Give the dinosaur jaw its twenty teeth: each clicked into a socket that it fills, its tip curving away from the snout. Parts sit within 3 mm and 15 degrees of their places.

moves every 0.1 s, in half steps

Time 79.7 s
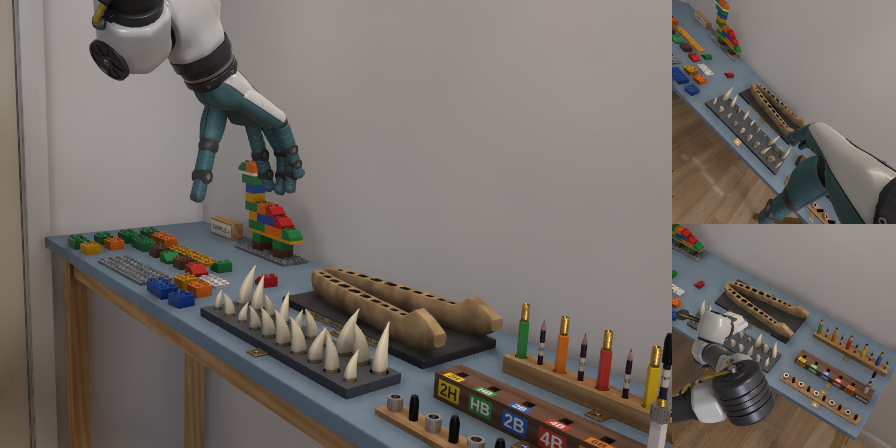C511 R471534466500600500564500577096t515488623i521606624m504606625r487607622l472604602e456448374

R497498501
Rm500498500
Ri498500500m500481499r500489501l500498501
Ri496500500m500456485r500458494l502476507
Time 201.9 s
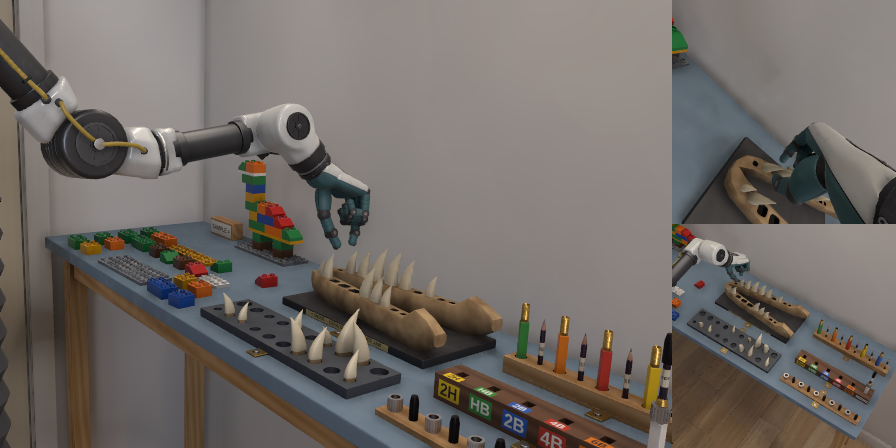C511 R504569561515598489576496565009t514530624i515564625m506543572r490540563l479539557e411529512

R417470466506448506500t500501500i500498500r500500505
R411486449507432507500t501504499i501497499r500500501l500500501
R417498441506424509500t501508498i501493498m500500498r500500497l500501498
R426506435505420511500t500499500i500501500m500500501r500500501l500501500
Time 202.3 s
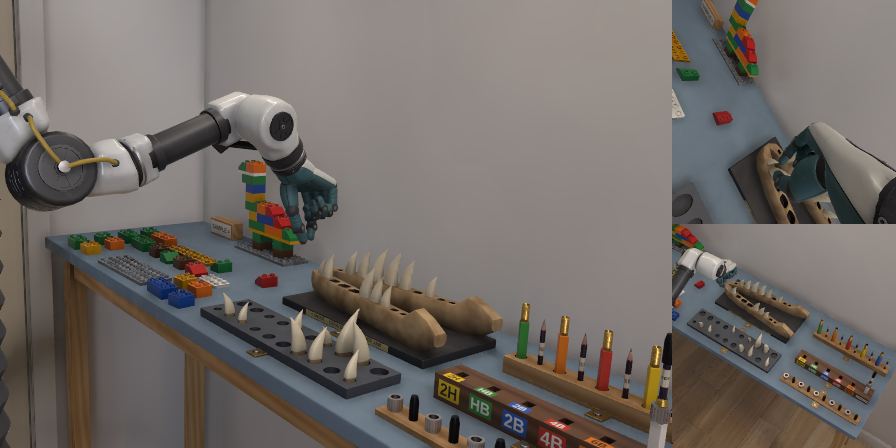C511 R488567552514599499539495592000t516537622i516559624m506543573r490540564l478539558e407536492

R434510434504422512500t500502500i500497500m500500499r500500499l501500500
R439516430503424514500t501505498i501493498m500500497r500501498l500500498
R444522426502424516500t501510497i501490497r500500497l501500497
R447534418500428514500t500494502i499505502m500500502r500500502l500500502
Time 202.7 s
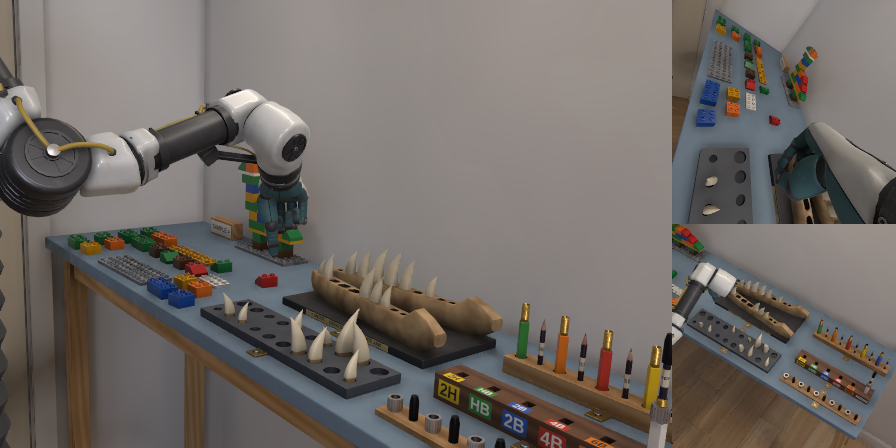C511 R476571538505600505488496599000t516541621i517554622m506543570r490540563l479539556e413531471

R448542412499434512500t499491503m500500502r500500502l500500502
R456546422499452509500m500500502r500500502l500500502
R468544440500472507500m500501502r500500501l500500501
R480536462499488504500
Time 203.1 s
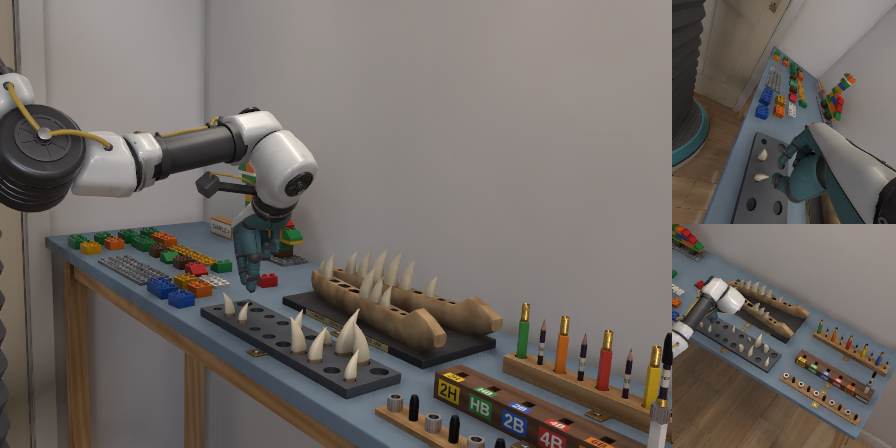C511 R468580524498600505460495592006t515532624i515562626m506543574r490540566l478539559e414527461

R489524481499496502500
hold
R497502501
hold
R499498502
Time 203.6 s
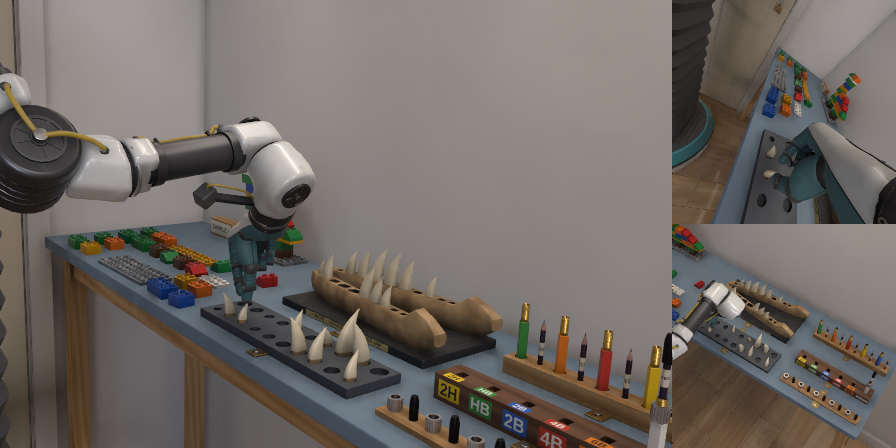C511 R468583523498600505460495591006t515532624i515562626m506544574r490540566l478539560e413528460

hold
R499502502
R499512502
R499522502500502500500
R499528502
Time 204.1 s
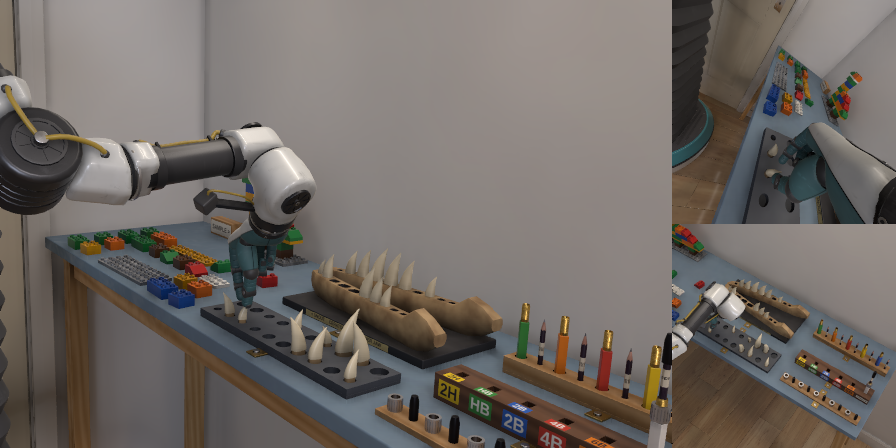C511 R468586523497600505460495592006t515532624i515562626m506544574r490540566l478539560e413529461

R499526502t500505500i501495500
R497518501
R498508499t500505500i501494500
Rt500504500i500494500
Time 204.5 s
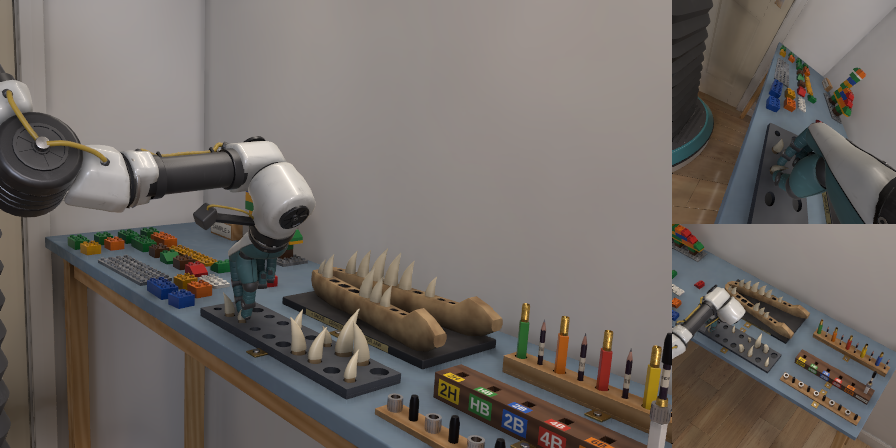C511 R468590523498600505460495592000t515536624i516558626m506544574r490540566l478539560e412530463

Rt500501500i500498500
Rt500504498i500494497m500500498r500500499l501500499
Rt501505498i501494497m500500497r500500497l501500497
Rt500508498i501493498m500500497
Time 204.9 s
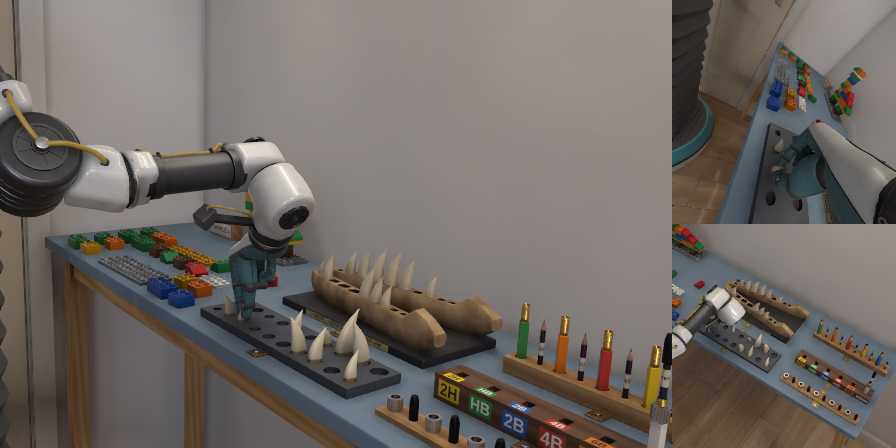C511 R468590523498600505461495592000t515536624i516556625m506544573r490540565l479539558e412530463

Rm500500497r500500497l500500497
Rm500500497r500500497l500500498
R499498502m500500497l500501498
hold
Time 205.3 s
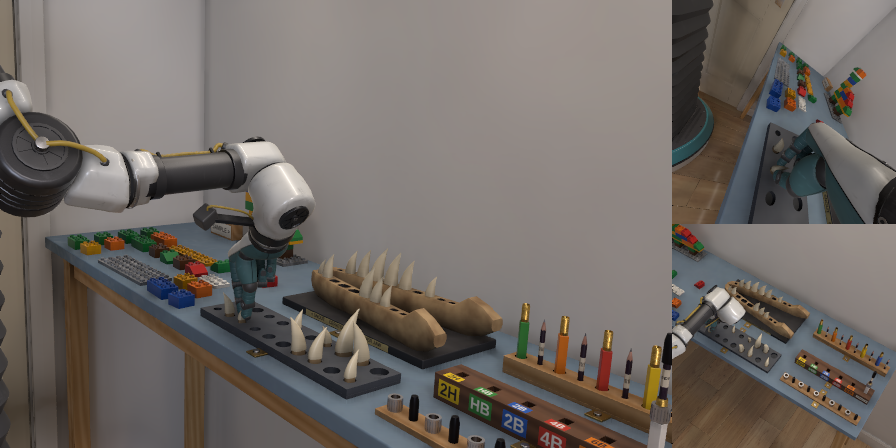C511 R468590523498600505460495592000t515537624i516556626m506544569r490540561l479539555e412530463

Rt501506498m500500497r500501498l500501498
hold
hold
R499480502
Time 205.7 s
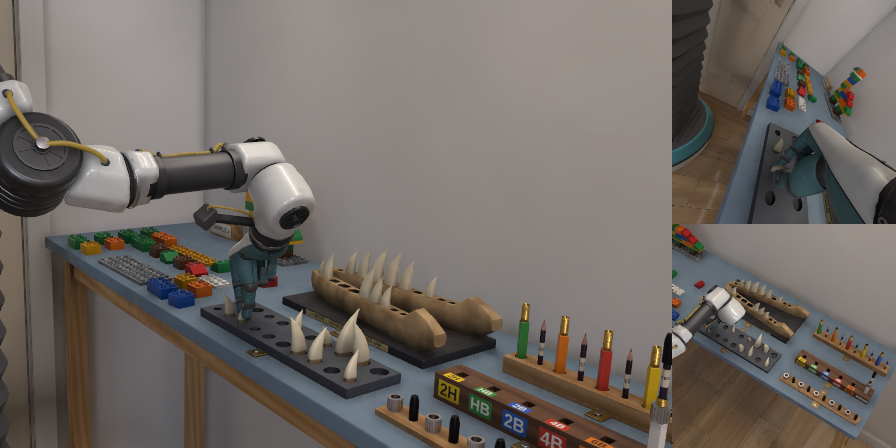C511 R468590523498600505461495592000t515537624i516556626m506544566r490541559l478540553e412530464

R499458504
R510436514500506500500
R524426528500518500500
R545424552500540500500
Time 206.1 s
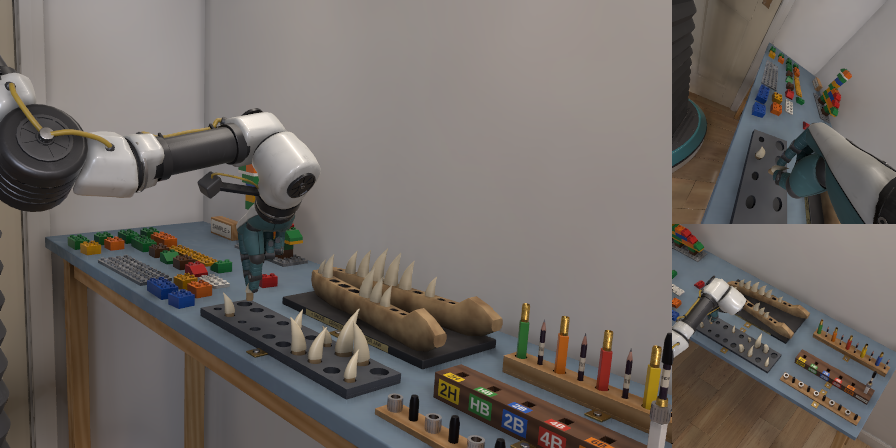C511 R471578526498600505468495595000t515537624i516556626m506544566r490541559l478540553e415527462

R560430572500562500500
R565444583500576500500
R562458583501582498500
R560470582501584498500
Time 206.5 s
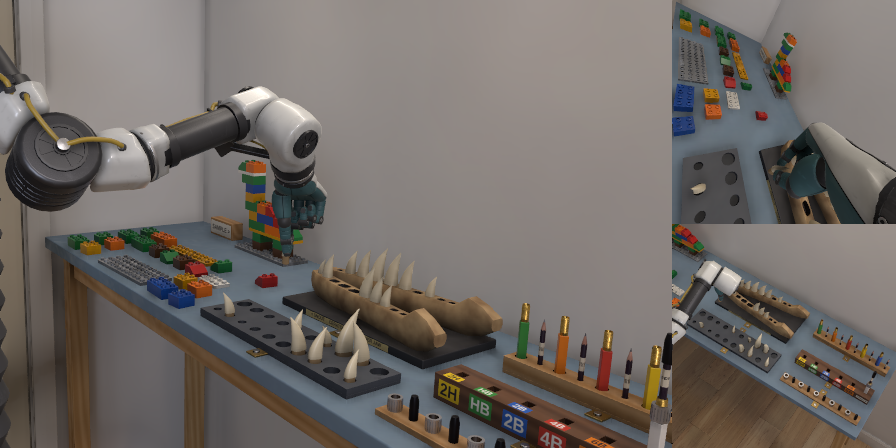C511 R484568542500600505519495598000t515537624i516556626m506544566r490541559l478540553e415530472

R560480579501584498500
R566494581498582499500
R568508585498578499500
R566522581499564497500
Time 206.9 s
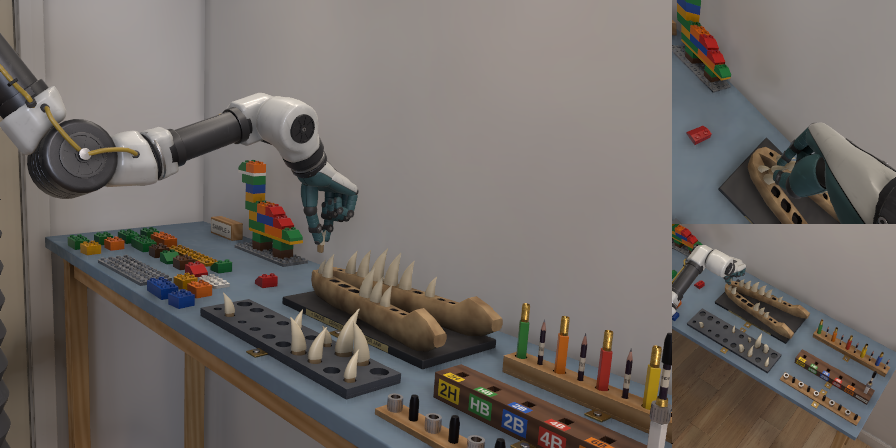C511 R498568558502600505567495574000t515537624i516556626m506544566r490541559l478540553e413532496

R556534567498546496500
R539538543498526496500
R517532521
R504522505
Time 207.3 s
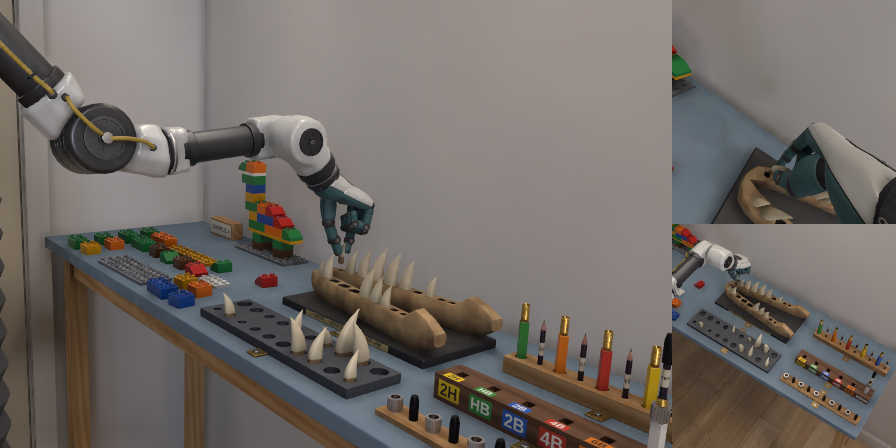C511 R506575566504600504578495562000t515537624i516556626m506544566r490541559l478540553e415527511

R498512499
hold
hold
hold
hold
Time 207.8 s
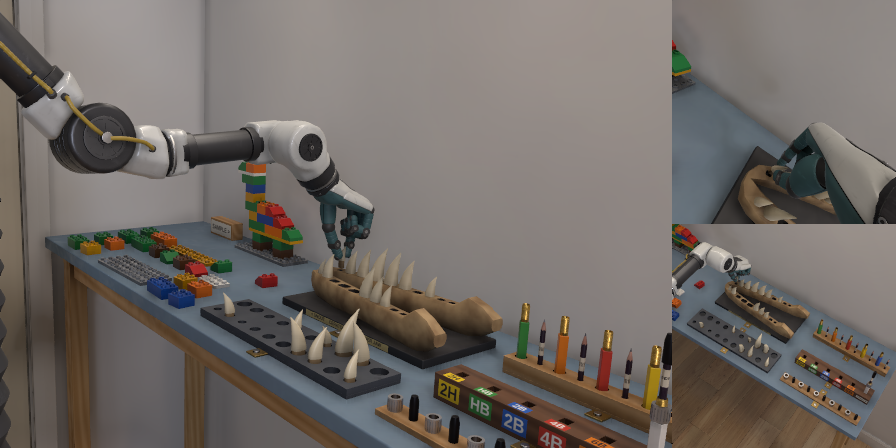C511 R506576566505600503578494562000t515537624i516556626m506544566r490541559l478540553e415526511

hold
hold
R497496498
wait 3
R496496499501506498500
R494498498502510497500
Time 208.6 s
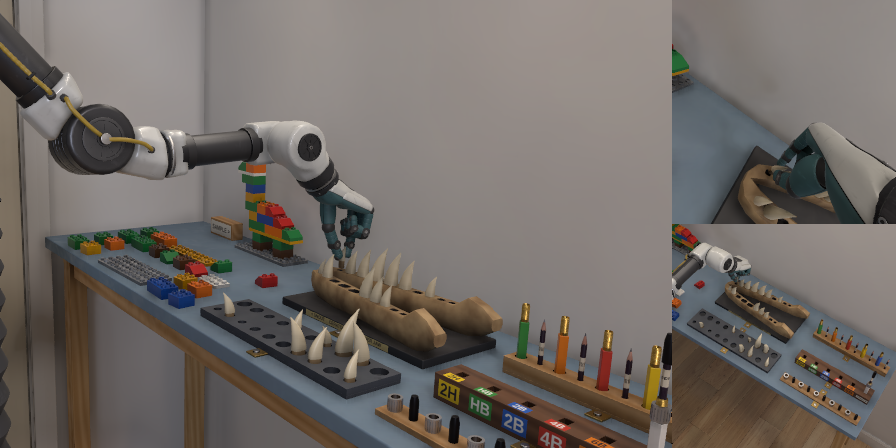C511 R505576565505600504580494560000t515537624i516556626m506544566r490541559l478540553e414527511

R493502500502508497500
R496504499
R497506501
R497508501
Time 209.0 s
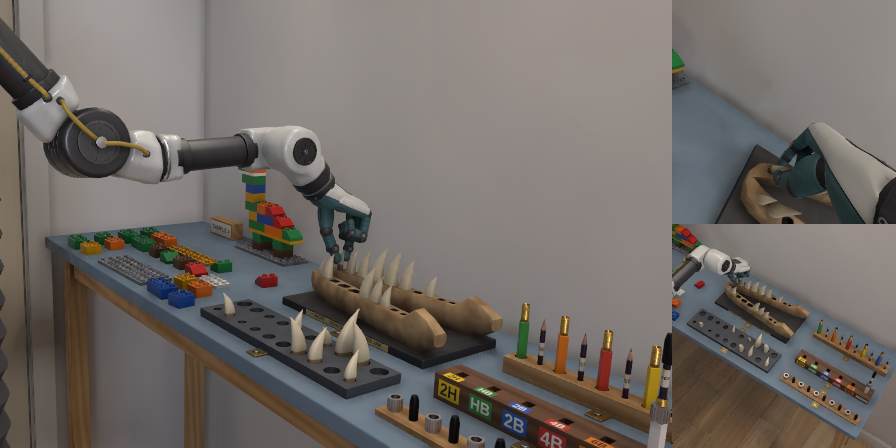C511 R505578565506600504581492558000t515537624i516556626m506544566r490541559l478540553e413528510

R497504501
hold
hold
R496508499500504500500t501510497i502490496r500501500
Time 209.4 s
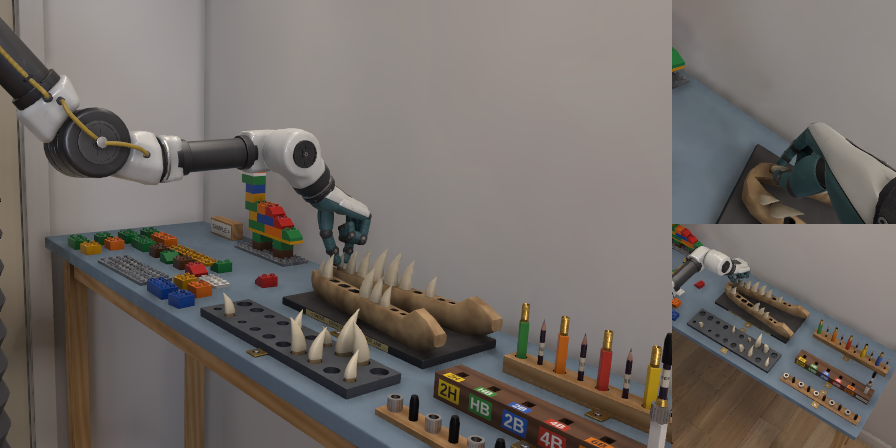C511 R505579565506600504581492558000t515537624i516556626m506544566r490541559l478540553e413528511

R494520498500506500500t503521492i504479491m500500501
R492528497t504532485i506469483m500500499
R489532495t505535482i507465480m500500498r499501498l500501499
R486544493l500501498
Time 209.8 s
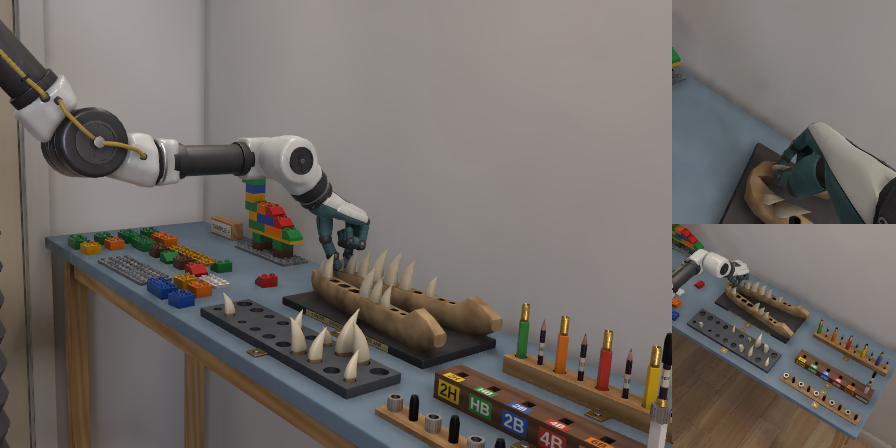C511 R505581565508600505582490556000t514539624i516555626m506544565r490542558l478541553e412528511

R484552492m500501498r500501498
R484552492i507465479r500501498
R486550493
R491532496
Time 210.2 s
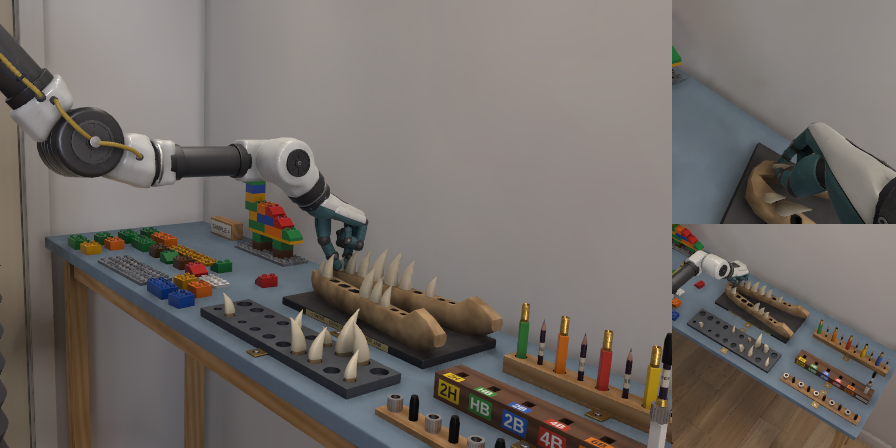C511 R505581565509599506582489556000t514541623i516557626m506545564r490543556l478541551e412528511

R496514499
R500500500
R499490502
R497488501
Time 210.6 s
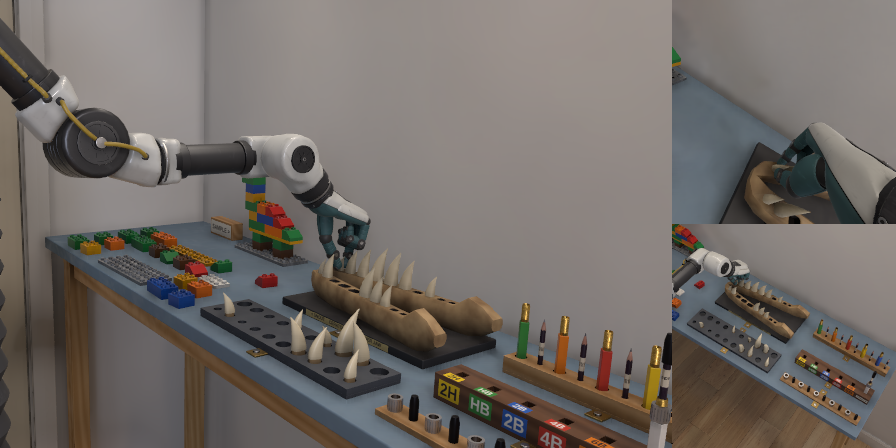C511 R505581565506600504582492556000t515539623i516556626m506545564r490543556l478541551e412528511

hold
hold
R497488501t503526488i505473486m500500499
Rt501509497i501490497
R497486501t500499500i500501500m500500501
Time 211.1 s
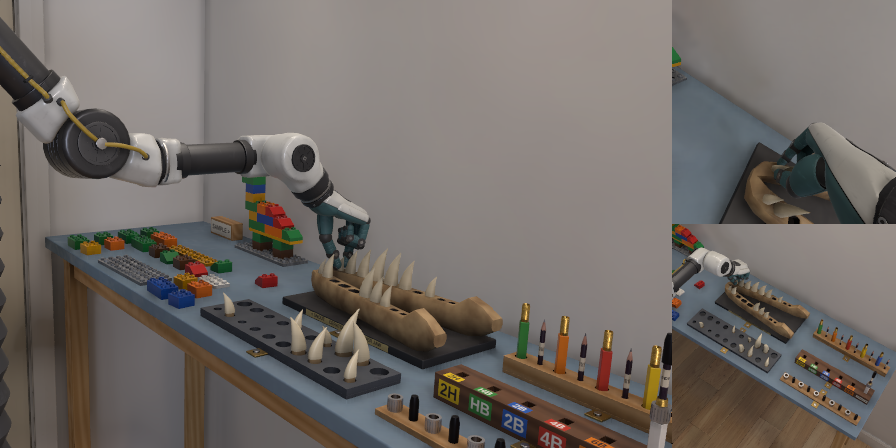C511 R505581565506600504582493556000t514538624i516556626m506545563r490543556l478541551e412528511

R498482499t500497500i500503500m500500501
R496474499500502500500t500496500i500505500
R488470497500504500500t500493500i499507500m500498503r500498503l500499502
R468462490498514499500m500500504r500499503l501498505
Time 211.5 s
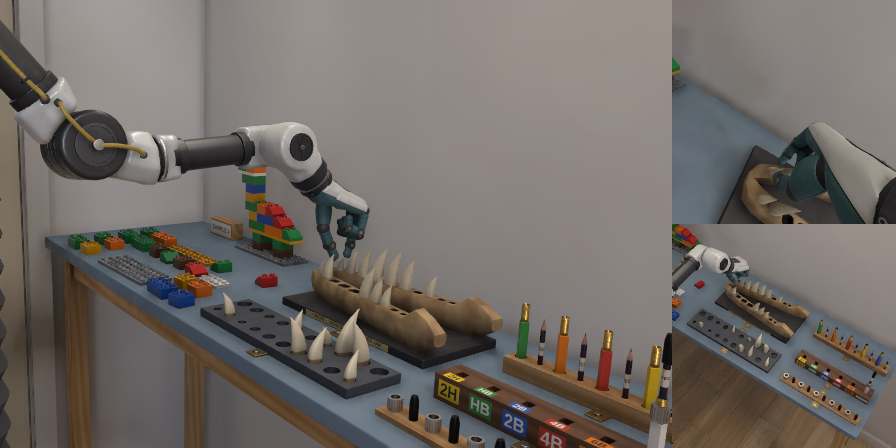C511 R504576565507600504584492554006t514532624i516562626m506544566r490542558l478541552e412529510

R447460479497528501500m500499507r500498506l500499504
R427466465496548499500
R419476452494566501500m500500502l500500502
R422490447494576501500t501500501m500500502r500500502
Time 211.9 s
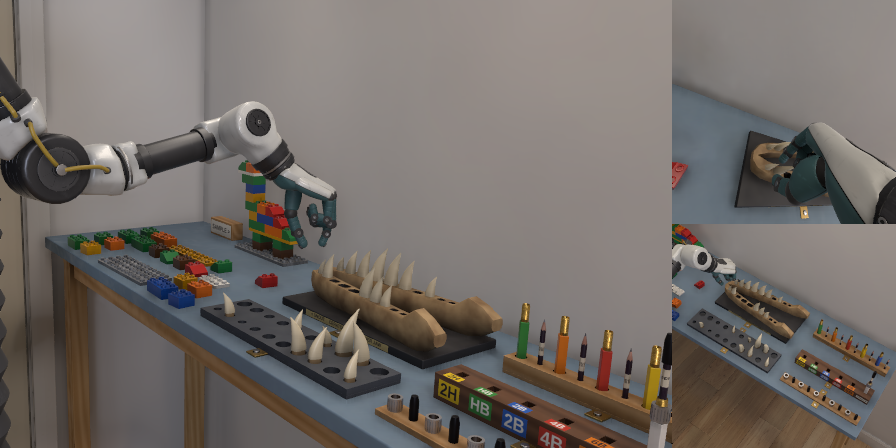C511 R490570557507600499597493522009t514530624i515564626m507544571r490541563l478540556e399537508

R430498446493580500500m500500502r500500502l501500502
R438506449492578502500m500500503r500500502
R443508449493578503500r500500502l500500502
R444514447493578503500l500500501
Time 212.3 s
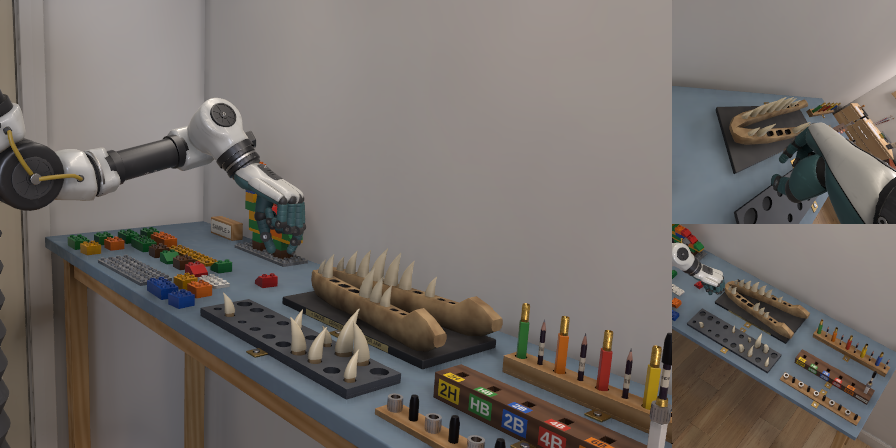C511 R478571547504600493595494469009t515530625i515564626m507544574r490541565l478540559e389539512

R443518445495576504500
R439526440494572506500l501499501
R436534437494566506500
R440536442495550504500
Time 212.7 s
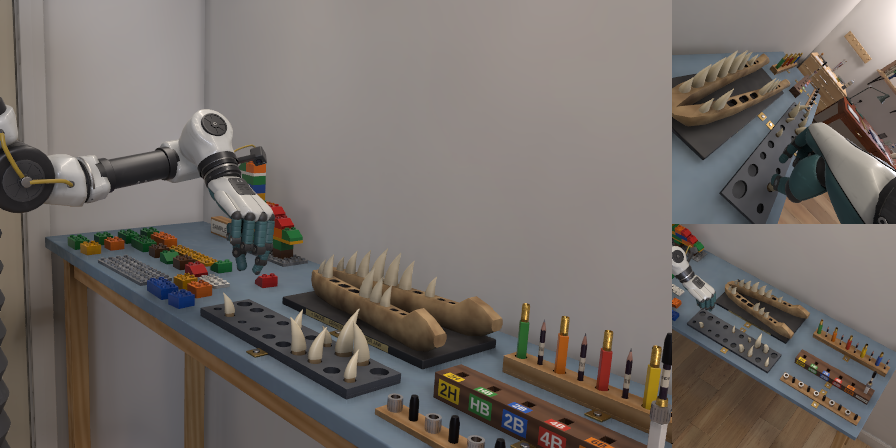C511 R466577535497599489571494430009t515530625i515564626m507544574r490541566l479539560e385540512

R449536454498532503500
R469528471499514502500
R485520487499506502500
hold
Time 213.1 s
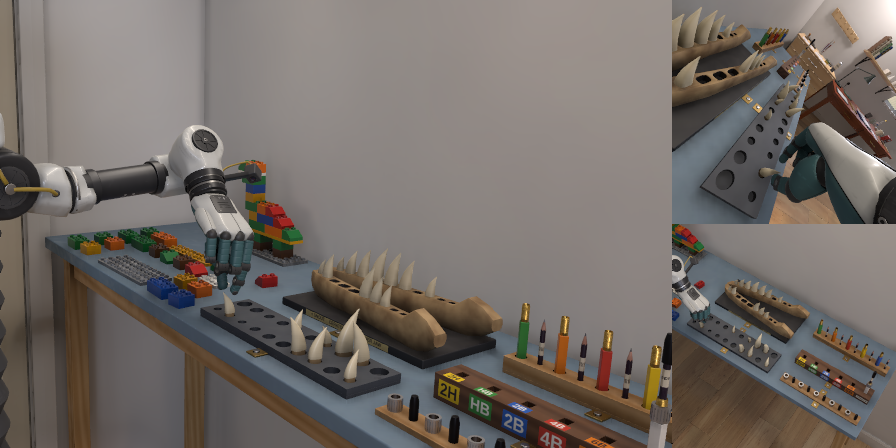C511 R461583529495599489563495423009t515530625i515564626m507544574r490541566l479539560e382542508

R497502501
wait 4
R499496502
hold
hold
hold
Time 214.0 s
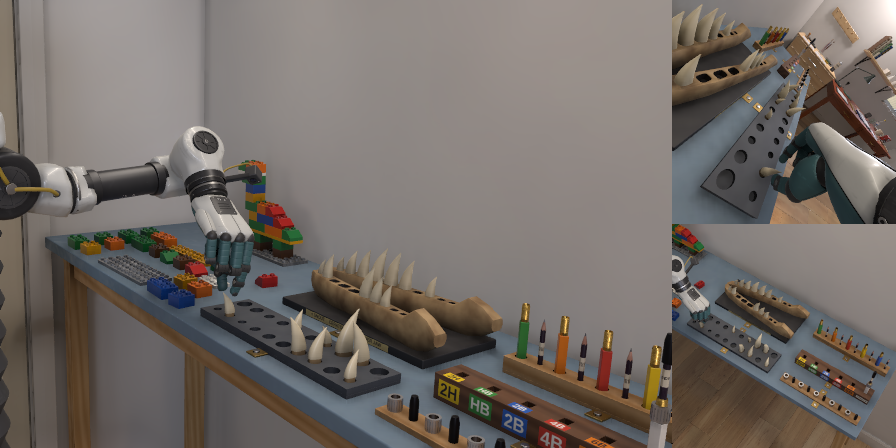C511 R461583529495599489563495423009t515530625i515564626m507544574r490541566l479539560e382542508

R499508502
R499520502501502498500
R498528499
R498528499t500506500i501494500
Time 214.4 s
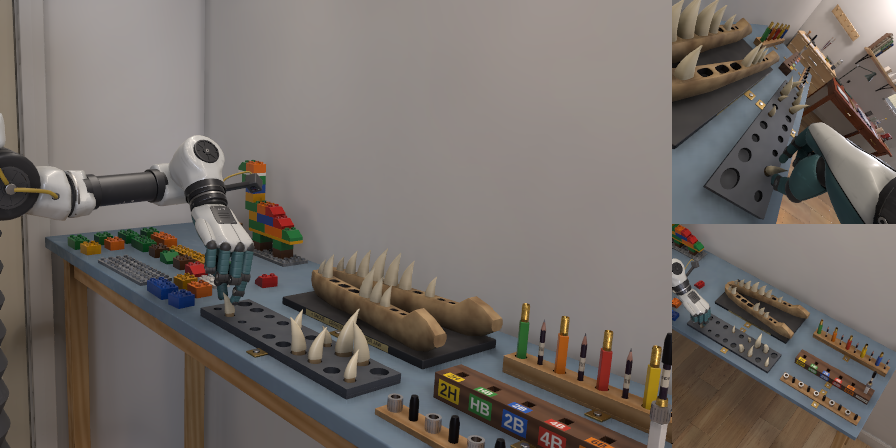C511 R461587529495599490562495422009t515530625i515564626m507544574r490541566l479539560e382542508

R497520501
R497512501t500506500i501493500
Rt500506500i500494500
Rt500503499i500497499
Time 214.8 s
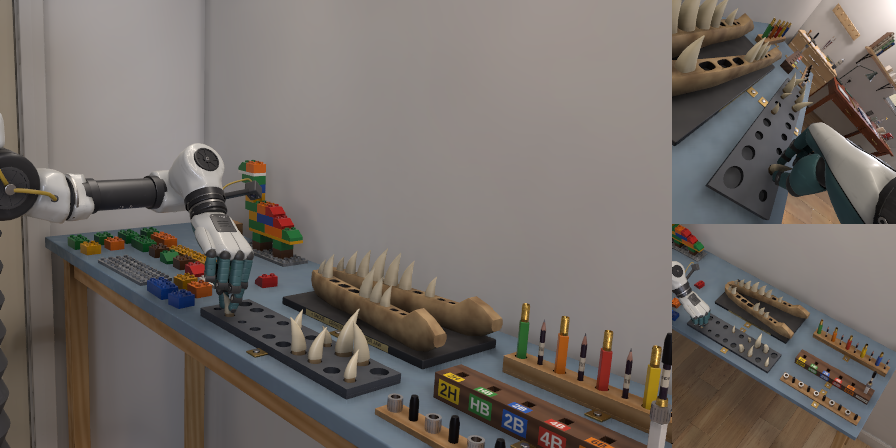C511 R461590530495599490562495422000t515536625i516558627m507544574r490541566l479539560e382542508

Rt501507497i501493497m500499498r500500498l500501498
Rm500500497r500500497l501500497
Rt500508498i501492498m500500497
Rm500500497r500500497l500500498
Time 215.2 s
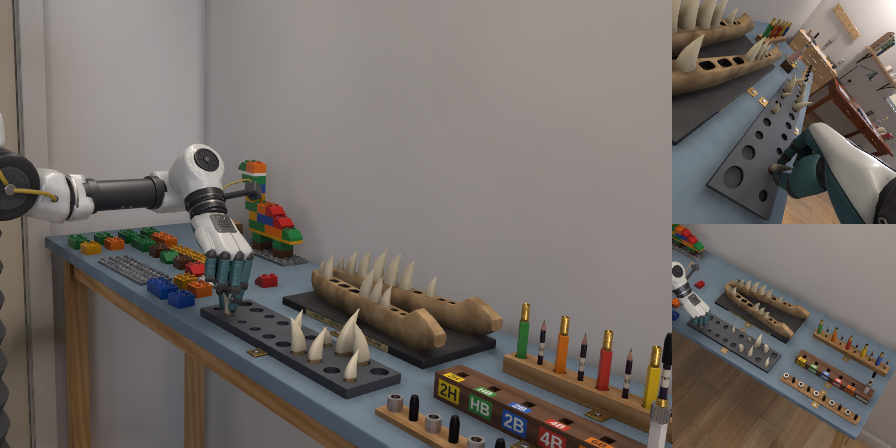C511 R461590529495599490562495422000t515536625i516557626m507544571r490540563l479539557e382542508

R499494502m500500497r500500497l500500498
R499478502
R500458500500498500500t501508498m500500497r500501498l500501498
R513438495500494500500
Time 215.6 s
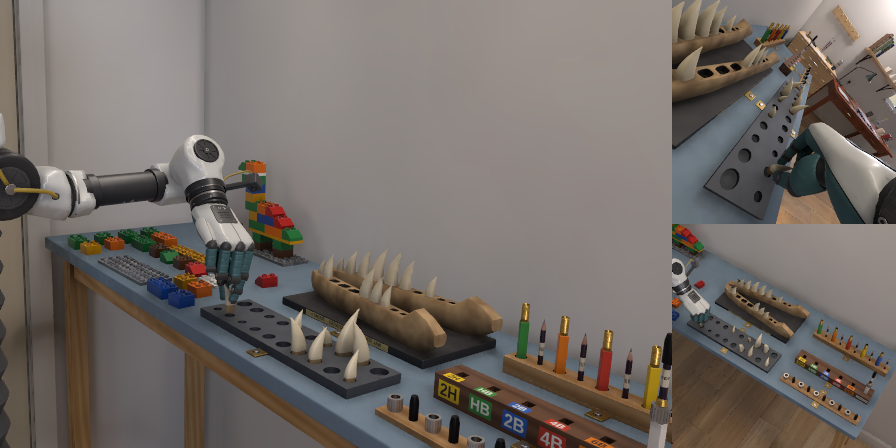C511 R461585529495599490563495423000t514536625i516557626m507544568r490541560l479540554e382542508

R532428485500484500500
R562430472500462500500
R586440459500440500500
R595454453498424499500
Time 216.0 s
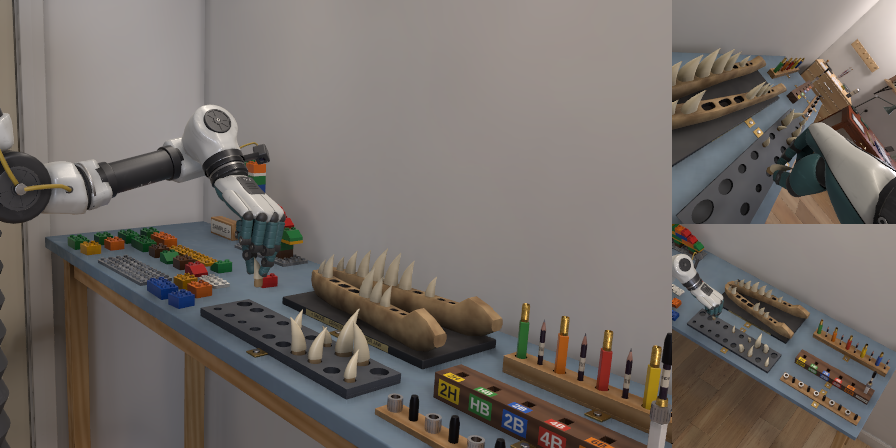C511 R475572523498599489583495445000t514536625i516557626m507544567r490541560l478540554e388542501

R594466455498418499500
R586478459501416498500
R582484461501416498500
R581492463501418498500
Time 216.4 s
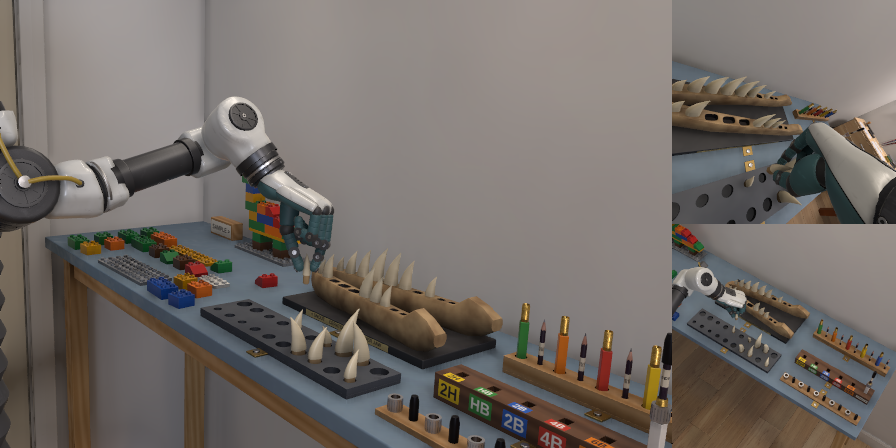C511 R493569515505599489600495499000t515536625i516557626m507544567r490541560l478540554e399540479

R584496465501418498500
R591504472502422501500
R598510480503426499500
R600514495502442497500
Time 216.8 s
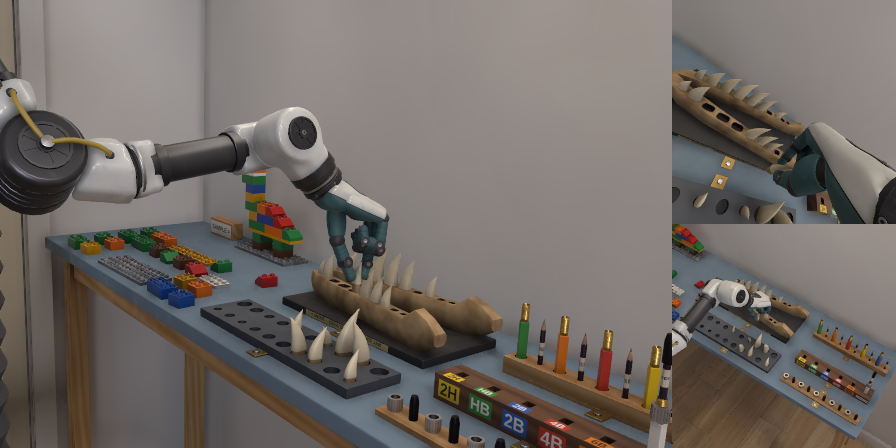C511 R512570510509599493587495550000t515536625i516557626m507544567r490541560l478540554e414529465

R593520510502458497500
R563522521501476498500
R534520521500488500500
R511516512
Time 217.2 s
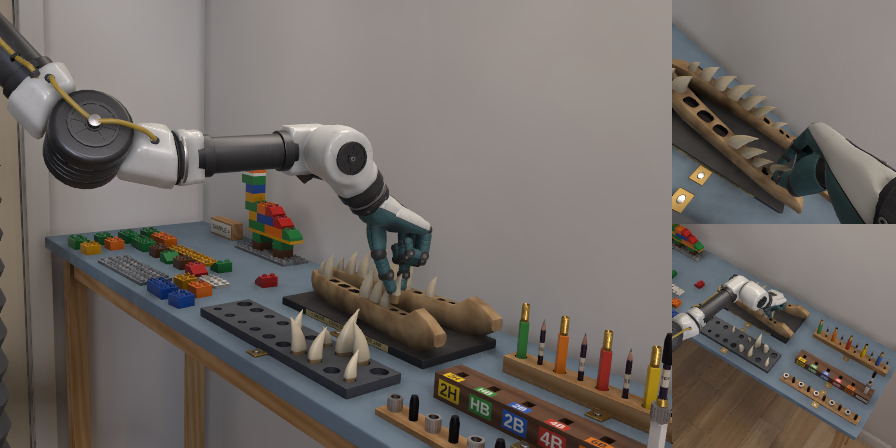C511 R525575513511599495578495563000t515536625i516557626m507544567r490541560l478540554e424523476

R501510506
hold
hold
hold
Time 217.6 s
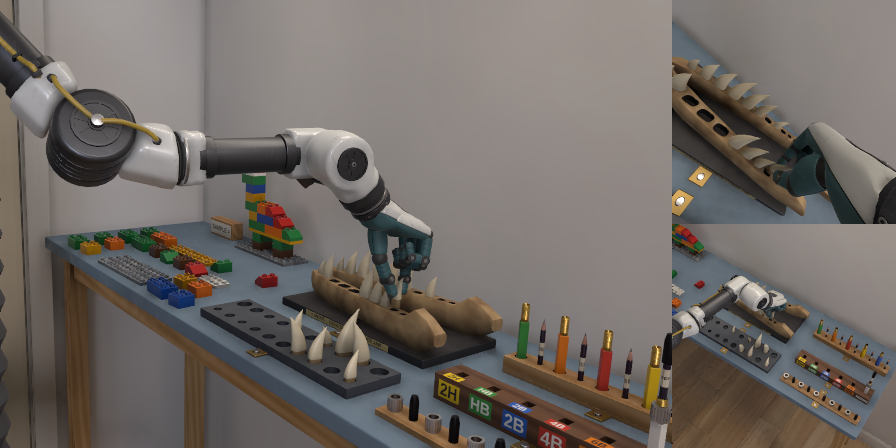C511 R525576513511599495578495562000t515536625i516557626m507544567r490541560l478540554e425523478

R496498499504500498500
R494498498
R492500497
R494504498501500498500
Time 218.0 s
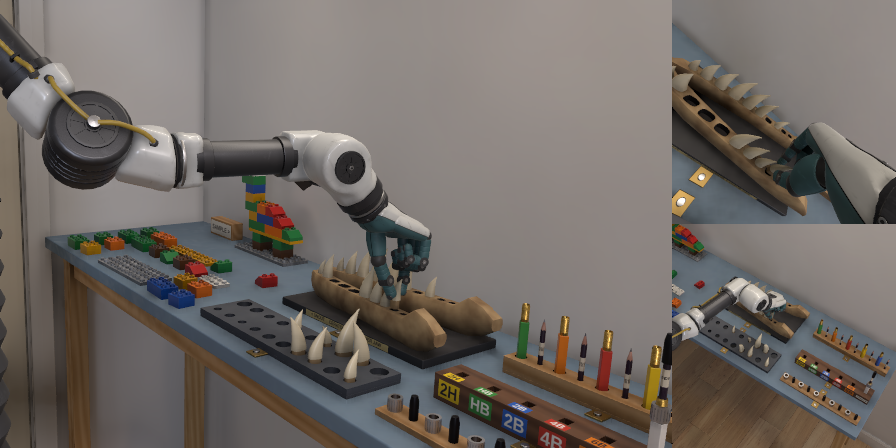C511 R524577513512599497578493562000t515536625i516557626m507544567r490541560l478540554e424523476

R496508499
R497510501
hold
hold
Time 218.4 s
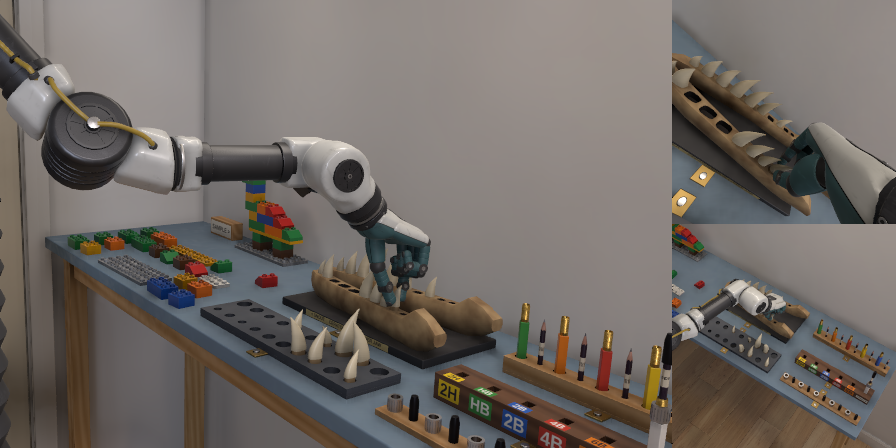C511 R524579513512599497578492562000t514536625i516557626m507544567r490541560l478540554e424524477

hold
hold
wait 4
R496506499500506500500t503516494i503483493
R494518498500512500500t505528487i506472486
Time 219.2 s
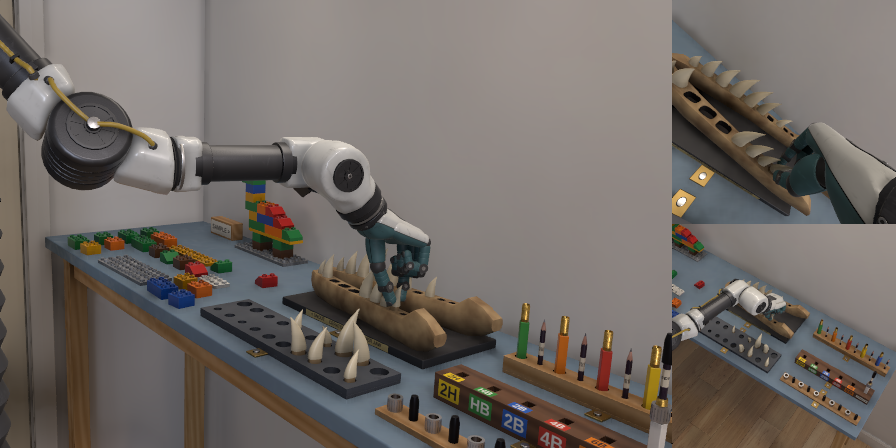C511 R524579513512599497579492561000t515537625i516557626m507544567r490541560l478540554e423524477

R491528499500510500500t506538480i508463478m500500498r500501498l500501499
R488532497l500501498
R485544494m500501497r500501498
R483550493r500501498l500501498
